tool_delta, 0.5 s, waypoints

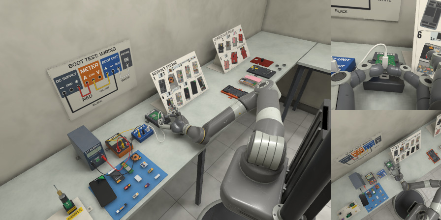R -63 845 957, -72 9 69, 69 -2 73, 4, tips 0 -17 159, 30 95 176, 0 11 160, -30 97 176. Base. Camera 1721, -4 63 77, 100 6 0

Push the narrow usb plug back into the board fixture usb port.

R512535476506485495496t500520487i500500500m500471480r500498500 B500500500
